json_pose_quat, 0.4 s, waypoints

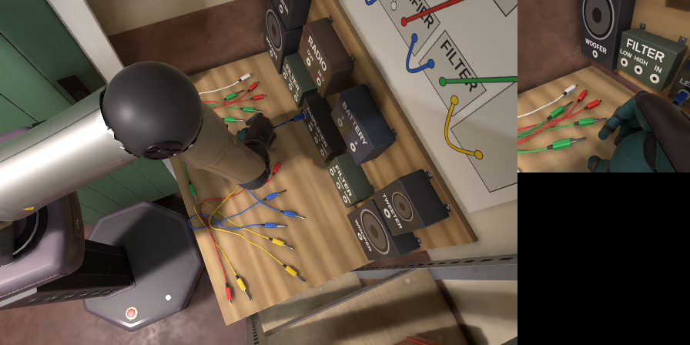R 544 122 91, -20 50 -85, 87 48 8, 11, tips 15 28 124, 15 65 125, 6 43 74, -10 40 66, -22 39 60. Base. Camera 404 -233 892, 15 27 -95, 92 -38 4
{"arm": {"position": [0.544, 0.122, 0.091], "rotation": [0.218, -0.481, -0.832, -0.171], "gripper": 0.011, "thumb": [0.015, 0.028, 0.124], "index": [0.015, 0.065, 0.125], "middle": [0.006, 0.043, 0.074], "ring": [-0.010, 0.040, 0.066], "little": [-0.022, 0.039, 0.060]}, "base": [0.000, 0.000, 0.000]}

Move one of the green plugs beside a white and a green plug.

{"arm": {"position": [0.565, 0.176, 0.079], "rotation": [0.318, -0.258, -0.908, -0.090], "middle": [0.006, 0.043, 0.073], "little": [-0.021, 0.039, 0.059]}}
